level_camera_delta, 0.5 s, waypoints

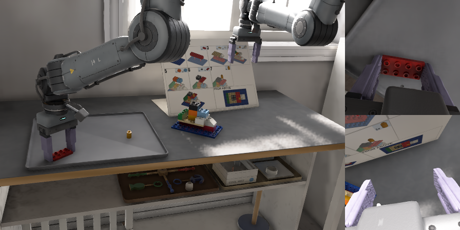R 293 276 1296, 0 100 0, 96 0 30, 94. L -289 469 834, 0 100 0, 61 0 79, 63. Base. Camera 486, 2 38 93, 100 -6 0

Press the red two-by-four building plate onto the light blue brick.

L504480502500502500490 B500500500
